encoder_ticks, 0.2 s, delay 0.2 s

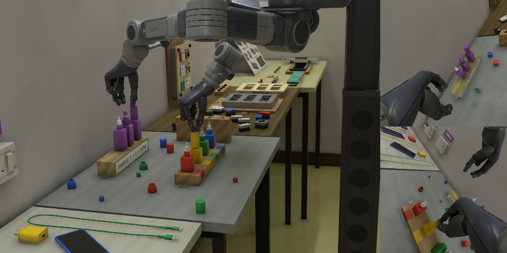R joints -6 97 -115 104 49 -62 98, 368 122 146, 1 0 -100, 86 51 1, 0, tips 14 39 125, 17 53 126, 6 44 74, -10 40 66, -21 39 59. L joints 59 100 -97 95 94 -46 9, 542 219 242, 0 0 -100, -88 48 0, 39, tips 15 -20 125, 24 -74 125, 6 -74 125, -10 -40 66, -22 -39 60. Torso joints 598. Base. Camera -116 1641 576, 30 -92 -26, -95 -30 -4
1984,3157,736,3236,2605,1340,3159,0,14,39,125,17,53,126,6,44,74,-10,40,66,-21,39,59,2718,3183,947,3128,3119,1529,2145,39,15,-20,125,24,-74,125,6,-74,125,-10,-40,66,-22,-39,60,598,0,0,2048

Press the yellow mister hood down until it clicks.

1981,3128,717,3220,2578,1349,3165,0,17,62,116,20,29,116,6,44,71,-10,40,63,-21,39,56,2714,3180,947,3119,3123,1527,2138,38,15,-20,124,24,-74,125,6,-73,125,-10,-40,66,-21,-40,59,597,0,0,2048
